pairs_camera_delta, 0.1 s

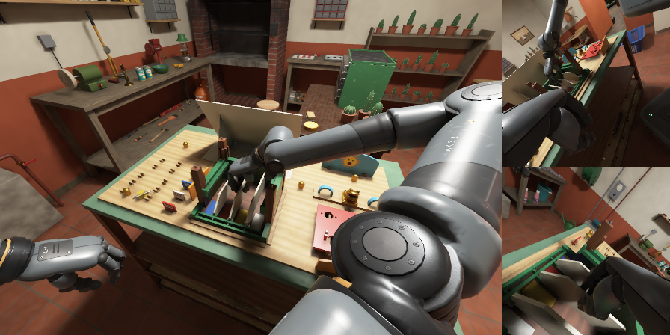R -34 71 642, -2 75 66, -96 -19 19, 9, tips 16 34 124, 25 61 125, 6 59 125, -14 43 57. L -301 228 388, 1 77 64, -81 38 -45, 13, tips 16 -32 123, 25 -62 125, 6 -62 124, -13 -40 67. Base. Head -39 40. Camera 553, 0 -77 -64

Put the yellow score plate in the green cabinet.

R: position x=+0 y=+0 z=+0 grip=+5 thumb thumb_x=+1 thumb_y=-3 thumb_z=+0 index index_x=+0 index_y=+1 index_z=+0 middle middle_x=+0 middle_y=+3 middle_z=+0 ring ring_x=+0 ring_y=-1 ring_z=+4 | L: position x=+0 y=+0 z=+0 grip=+1 thumb thumb_x=+0 thumb_y=+0 thumb_z=+0 index index_x=+0 index_y=+0 index_z=+0 middle middle_x=+0 middle_y=+1 middle_z=+0 ring ring_x=+0 ring_y=+0 ring_z=+0 | base forward=+0 left=+0 turn_left=+0.0
